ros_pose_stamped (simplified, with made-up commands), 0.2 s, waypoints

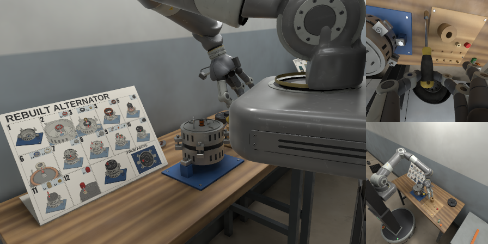R 317 -374 175, -37 -3 -93, -17 -98 10, 25, tips 0 -25 175, 30 94 176, 0 24 177, -30 94 176. Base. Camera 21 530 433, 47 -82 -31, -88 -48 -7
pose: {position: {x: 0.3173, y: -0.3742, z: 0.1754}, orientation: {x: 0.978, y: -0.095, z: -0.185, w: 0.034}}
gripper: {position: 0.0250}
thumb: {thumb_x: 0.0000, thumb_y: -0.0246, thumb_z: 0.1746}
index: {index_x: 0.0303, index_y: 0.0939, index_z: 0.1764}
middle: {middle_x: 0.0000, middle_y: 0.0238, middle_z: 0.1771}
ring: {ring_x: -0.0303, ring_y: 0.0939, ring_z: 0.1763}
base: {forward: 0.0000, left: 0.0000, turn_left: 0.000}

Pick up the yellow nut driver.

pose: {position: {x: 0.3252, y: -0.3756, z: 0.1939}, orientation: {x: 0.956, y: -0.088, z: -0.281, w: 0.021}}
gripper: {position: 0.0104}
thumb: {thumb_x: 0.0000, thumb_y: 0.0060, thumb_z: 0.1598}
index: {index_x: 0.0303, index_y: 0.0940, index_z: 0.1763}
middle: {middle_x: 0.0000, middle_y: -0.0220, middle_z: 0.1522}
ring: {ring_x: -0.0303, ring_y: 0.0930, ring_z: 0.1768}
